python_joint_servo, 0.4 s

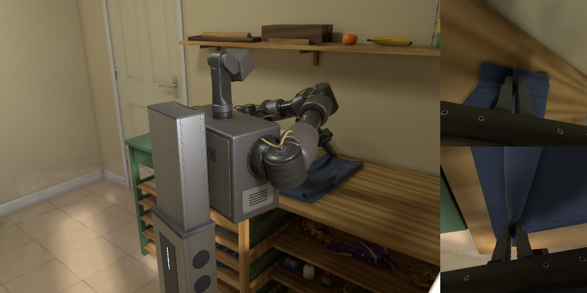R joints 108 -23 -103 94 -65 14 12, 354 156 43, -2 6 -100, 27 -96 -6, 10. L joints 78 20 -66 49 -58 -11 -51, 790 169 40, 50 -38 -78, 23 -81 54, 7. Torso joints 618. Base. Camera -599 -950 704, 52 78 -34, 82 -57 -4
right.servo_j([1.879, -0.395, -1.805, 1.632, -1.134, 0.249, 0.214])
right.gripper.move(0.010)
left.servo_j([1.365, 0.347, -1.154, 0.850, -1.021, -0.188, -0.888])
left.gripper.move(0.007)
torso.move(0.618)
base.move(0.000, 0.000, 0.000)

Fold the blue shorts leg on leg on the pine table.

right.servo_j([1.849, -0.395, -1.802, 1.629, -1.103, 0.214, 0.217])
right.gripper.move(0.006)
left.servo_j([1.357, 0.362, -1.154, 0.857, -1.017, -0.182, -0.895])
base.move(0.000, 0.000, 0.001)
